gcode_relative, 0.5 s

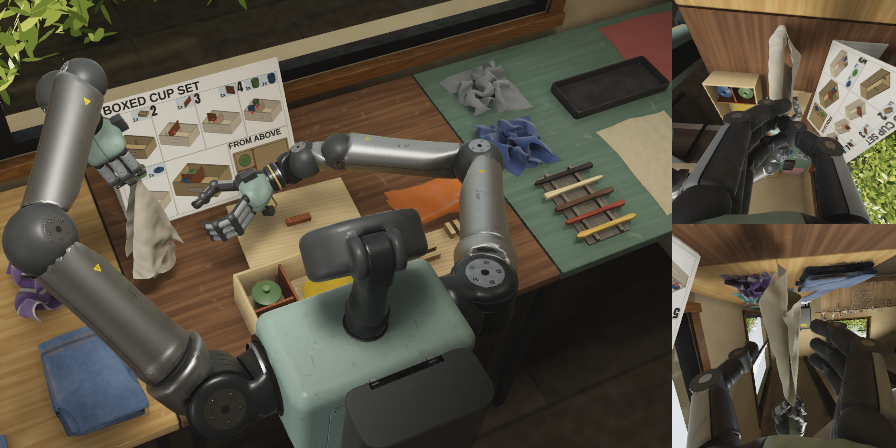R 560 93 176, -4 95 -30, -100 -4 1, 60, tips 0 -40 145, 23 38 147, 0 38 147, -23 38 146. L 562 231 367, -1 -35 -94, 100 0 -1, 0, tips 0 2 144, 23 -1 145, 0 -11 149, -23 -1 145. Base. Camera -525 382 1554, 55 -30 -78, -42 -91 5

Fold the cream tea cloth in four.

T1 G91 G1 X0.0 Y0.0 Z0.0 A0.0 B0.0 C0.0 S60.0
